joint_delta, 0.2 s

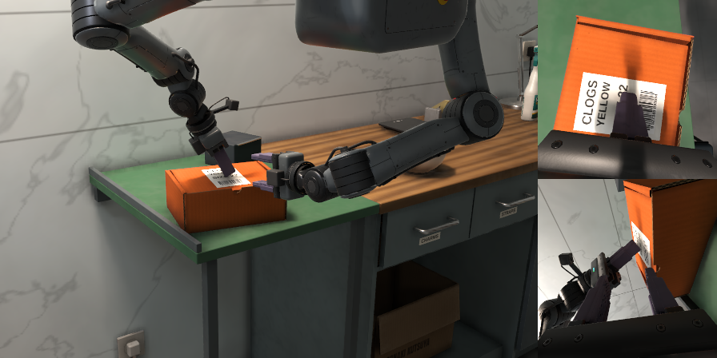R joints -26 -2 -63 88 69 19 -85, 279 17 153, 99 -11 -14, -13 6 -99, 50. L joints 71 23 -107 89 -45 3 -143, 413 -9 118, -14 -45 -88, -91 41 -7, 0. Torso joints 623. Base. Camera -669 971 587, 66 -68 -32, -72 -70 1

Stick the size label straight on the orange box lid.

R500500500499500501501500 L495529497551505474508500 B500500500
